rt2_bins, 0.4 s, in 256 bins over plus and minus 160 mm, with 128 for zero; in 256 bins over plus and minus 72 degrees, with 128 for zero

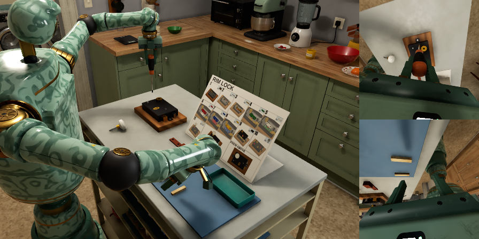R 460 -141 99, -47 34 -82, -58 -82 -1, 70. L 402 514 274, 0 -1 -100, 100 8 0, 28. Base. Camera 421 -904 797, 7 85 -52, 100 -8 0

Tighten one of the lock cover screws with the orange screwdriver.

0 128 128 128 128 128 128 92 121 119 124 128 128 125 255 128 128 128
